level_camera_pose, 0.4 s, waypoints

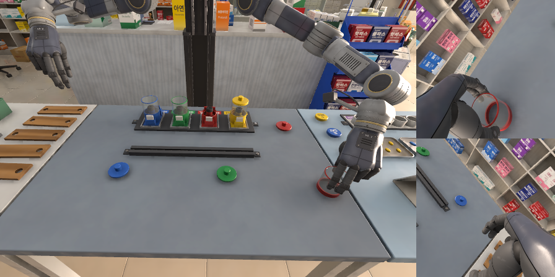R -424 243 567, 0 100 0, 33 0 -94, 66, tips 15 6 124, 24 87 125, 6 87 125, -10 40 66, -22 39 60. L 339 395 322, 0 100 0, 51 0 86, 51, tips 15 -15 124, 24 -81 126, 6 -80 125, -9 -40 58, -21 -39 53. Base. Camera 445, 1 64 77, 100 -2 0
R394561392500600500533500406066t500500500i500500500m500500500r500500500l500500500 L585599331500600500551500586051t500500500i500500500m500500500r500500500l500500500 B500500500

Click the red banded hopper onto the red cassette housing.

R394561392500600500533500406067l500500499 L573589341500600500551500586036t502478496i499512499m500511498r500499499l500499499
